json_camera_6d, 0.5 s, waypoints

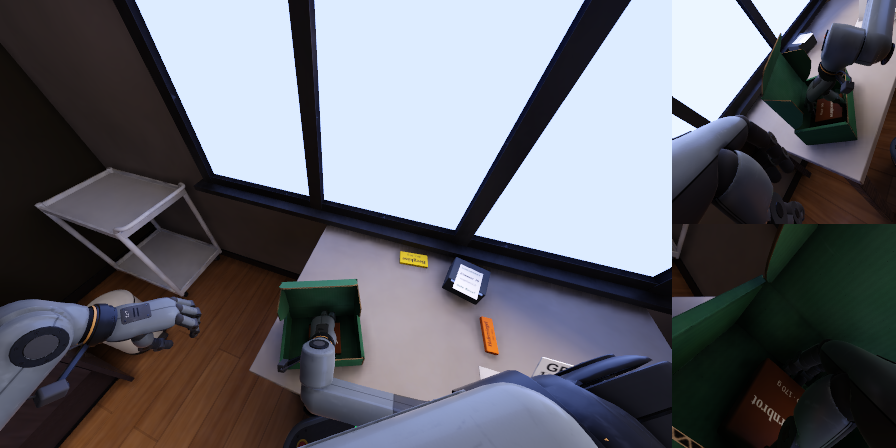R -41 353 694, 10 69 72, -4 -72 69, 92, tips 16 -7 124, 29 102 125, 6 101 125, -17 101 121. L -338 243 484, -1 70 72, -79 44 -43, 31, tips 16 -23 123, 26 -70 124, 6 -71 125, -15 -71 121. Base. Head -14 46. Camera 1547, 0 -70 -72
{"right": {"position": [-0.041, 0.353, 0.694], "rotation": [-0.994, 0.098, 0.046, -0.039, -0.721, 0.691], "gripper": 0.092, "thumb": [0.016, -0.007, 0.124], "index": [0.029, 0.102, 0.125], "middle": [0.006, 0.101, 0.125], "ring": [-0.017, 0.101, 0.121]}, "left": {"position": [-0.338, 0.243, 0.484], "rotation": [0.614, 0.571, -0.546, -0.790, 0.437, -0.431], "gripper": 0.031, "thumb": [0.016, -0.023, 0.123], "index": [0.026, -0.070, 0.124], "middle": [0.006, -0.071, 0.125], "ring": [-0.015, -0.071, 0.121]}, "base": [0.000, 0.000, 0.000], "head": [-0.251, 0.801]}

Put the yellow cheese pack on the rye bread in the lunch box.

{"right": {"position": [-0.037, 0.302, 0.629], "rotation": [-0.994, 0.092, 0.051, -0.031, -0.722, 0.691], "gripper": 0.091, "thumb": [0.016, -0.007, 0.124], "index": [0.028, 0.101, 0.125], "middle": [0.006, 0.101, 0.125], "ring": [-0.017, 0.102, 0.121]}, "left": {"position": [-0.338, 0.243, 0.484], "rotation": [0.614, 0.571, -0.546, -0.790, 0.436, -0.431], "gripper": 0.031, "thumb": [0.016, -0.023, 0.123], "index": [0.026, -0.070, 0.124], "middle": [0.006, -0.071, 0.125], "ring": [-0.015, -0.071, 0.121]}, "base": [0.000, 0.000, 0.000], "head": [-0.251, 0.801]}
